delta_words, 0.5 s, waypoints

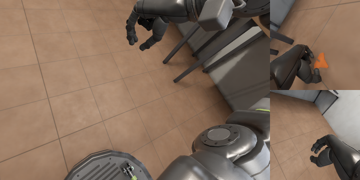R 86 223 245, 1 100 0, -83 1 56, 13, tips 15 33 124, 24 61 125, 7 60 125, -10 40 66, -22 39 60. L -273 979 -291, 9 99 -7, 100 -9 4, 23, tips 16 -20 106, 17 -73 107, 6 -44 74, -10 -40 66, -21 -39 59. Base. Head -40 41. Camera 996, 29 86 42, 95 -32 0

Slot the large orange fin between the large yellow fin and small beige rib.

R up 1 cw 1 open 1t500499500i500500501m500500500r500500500l501500500 L down 18 tipnear 1 open 1t500500500i500500500m500501499r500500499l501500500 B500500500
